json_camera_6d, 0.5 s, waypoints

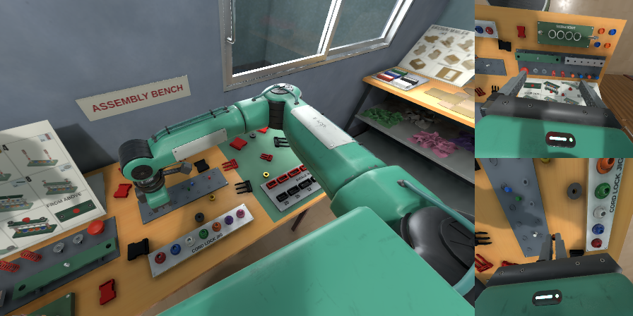R -215 145 545, -1 68 74, 51 63 -58, 7. L -502 151 245, 0 68 73, -91 31 -28, 110. Base. Camera 570, 0 -68 -74
{"right": {"position": [-0.215, 0.145, 0.545], "rotation": [0.858, -0.375, 0.351, 0.514, 0.635, -0.577], "gripper": 0.007}, "left": {"position": [-0.502, 0.151, 0.245], "rotation": [0.418, 0.664, -0.619, -0.908, 0.309, -0.282], "gripper": 0.110}, "base": [0.000, 0.000, 0.000]}

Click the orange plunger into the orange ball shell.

{"right": {"position": [-0.095, 0.169, 0.525], "rotation": [0.862, -0.373, 0.343, 0.506, 0.629, -0.590], "gripper": 0.000}, "left": {"position": [-0.502, 0.151, 0.245], "rotation": [0.418, 0.664, -0.620, -0.908, 0.308, -0.283], "gripper": 0.110}, "base": [0.000, 0.000, 0.000]}
